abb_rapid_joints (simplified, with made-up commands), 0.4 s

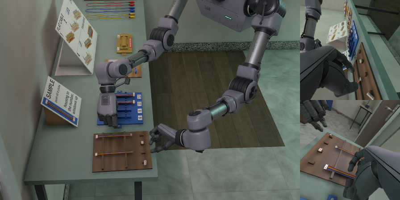R joints 50 -18 45 14 -70 -33, 672 3 57, -11 8 -99, 71 70 -2, 8, tips 15 30 108, 22 63 110, 5 44 74, -11 40 66, -27 37 59. L joints 36 14 65 75 -87 -128, 644 202 66, 62 -42 -67, 41 89 -18, 12, tips 15 -27 125, 22 -65 125, 5 -43 75, -11 -40 66, -27 -38 60. Torso joints 437. Base. Camera 1357 1001 1146, -52 -59 -62, -76 65 1
T_ROB_R: MoveAbsJ [50.0,-17.8,45.1,14.1,-69.6,-32.8], v10, fine, tool0;
T_ROB_R: g_MoveTo 7.7;
T_ROB_R: Set_thumb [15.4,30.5,108.3];
T_ROB_R: Set_index [22.3,62.5,109.9];
T_ROB_R: Set_middle [5.0,43.9,73.7];
T_ROB_R: Set_ring [-11.3,40.1,65.9];
T_ROB_R: Set_little [-27.0,37.2,59.4];
T_ROB_L: MoveAbsJ [36.2,14.0,65.1,74.9,-86.5,-128.1], v10, fine, tool0;
T_ROB_L: g_MoveTo 12.2;
T_ROB_L: Set_thumb [15.2,-27.3,124.7];
T_ROB_L: Set_index [22.1,-65.4,125.4];
T_ROB_L: Set_middle [5.0,-43.5,74.8];
T_ROB_L: Set_ring [-11.3,-40.0,66.3];
T_ROB_L: Set_little [-27.0,-37.5,59.6];
Set_torso [437.0];
Set_base [0.0,0.0,0.0];

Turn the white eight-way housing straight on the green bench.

T_ROB_R: MoveAbsJ [49.5,-17.7,46.0,13.9,-70.1,-32.8], v100, fine, tool0;
T_ROB_R: g_MoveTo 7.4;
T_ROB_R: Set_thumb [15.4,30.8,108.2];
T_ROB_R: Set_index [22.4,62.5,109.9];
T_ROB_R: Set_middle [5.0,43.9,73.8];
T_ROB_R: Set_ring [-11.3,40.2,65.9];
T_ROB_R: Set_little [-27.2,37.1,59.5];
T_ROB_L: MoveAbsJ [35.7,13.8,65.7,74.9,-86.4,-127.8], v100, fine, tool0;
T_ROB_L: g_MoveTo 12.3;
T_ROB_L: Set_thumb [15.4,-27.3,124.7];
T_ROB_L: Set_index [22.0,-65.6,125.4];
T_ROB_L: Set_middle [5.0,-43.5,74.9];
T_ROB_L: Set_ring [-11.3,-39.2,66.1];
T_ROB_L: Set_little [-26.9,-38.0,59.3];
Set_base [28.6,33.6,-1.6];
